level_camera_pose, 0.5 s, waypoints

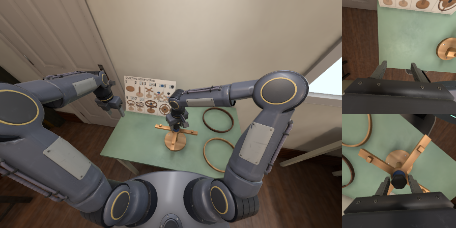R 32 571 355, 0 100 0, -89 0 -46, 51. L -306 502 397, 0 100 0, 98 -1 -18, 67. Base. Camera 763, 0 79 62, 100 0 0
R508643339500600500411500454051 L424626349500600500598499482067 B500500500

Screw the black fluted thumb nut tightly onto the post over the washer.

R508643339500600500428500431032 L423626349500600500598499482067
